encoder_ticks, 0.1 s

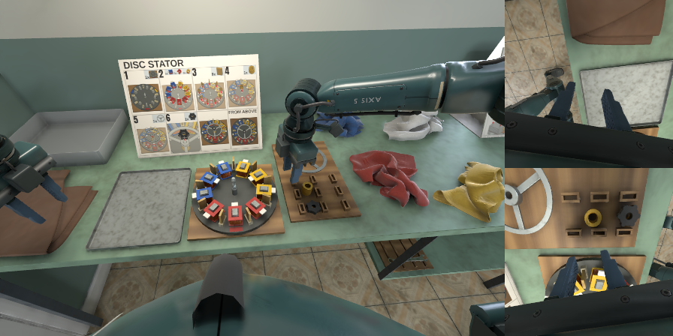R joints 99 33 -112 94 -84 72 -43, 484 -150 90, 0 0 -100, -98 -20 0, 36. L joints 91 77 -91 114 -90 90 -75, 393 364 148, 1 0 -100, 93 -37 1, 41. Torso joints 380. Base. Camera 109 -9 509, 69 -7 -72, -11 -99 0
3170,2426,771,3120,1094,2870,1559,36,3086,2926,1010,3340,1026,3066,1194,41,380,0,0,2048

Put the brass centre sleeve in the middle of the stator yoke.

3180,2502,739,3159,1080,2849,1493,39,3088,2926,1012,3340,1028,3070,1194,41,378,0,0,2048
